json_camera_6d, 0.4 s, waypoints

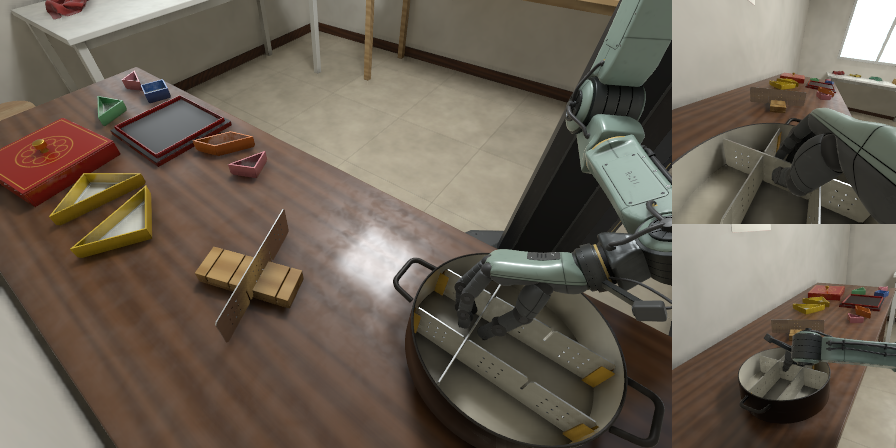R 224 157 553, -37 81 45, -78 -53 32, 12, tips 20 42 148, 27 73 150, 5 73 150, -16 71 145. Base. Camera 596, -3 -67 -75
{"arm": {"position": [0.224, 0.157, 0.553], "rotation": [-0.498, 0.230, -0.836, -0.783, -0.533, 0.320], "gripper": 0.012, "thumb": [0.020, 0.042, 0.148], "index": [0.027, 0.073, 0.150], "middle": [0.005, 0.073, 0.150], "ring": [-0.016, 0.071, 0.145]}, "base": [0.000, 0.000, 0.000]}

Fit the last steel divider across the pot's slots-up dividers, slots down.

{"arm": {"position": [0.223, 0.153, 0.549], "rotation": [-0.498, 0.229, -0.837, -0.783, -0.533, 0.320], "gripper": 0.015, "thumb": [0.019, 0.040, 0.149], "index": [0.027, 0.073, 0.150], "middle": [0.005, 0.073, 0.150], "ring": [-0.016, 0.073, 0.146]}, "base": [0.000, 0.000, 0.000]}
